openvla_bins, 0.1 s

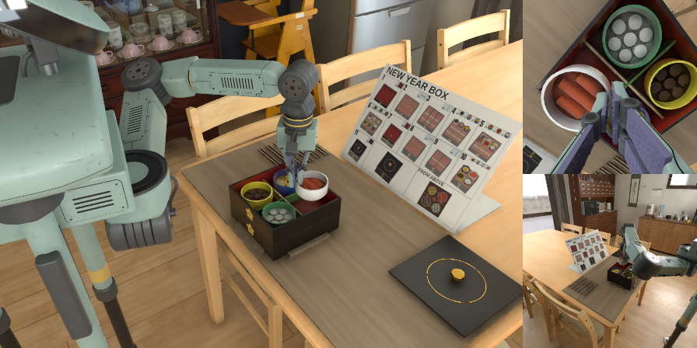R 82 7 1077, 3 80 60, -98 -11 19, 3. Base. Camera 1523, -3 -80 -60

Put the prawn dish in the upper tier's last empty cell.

128 129 129 128 128 128 0 128 128 128
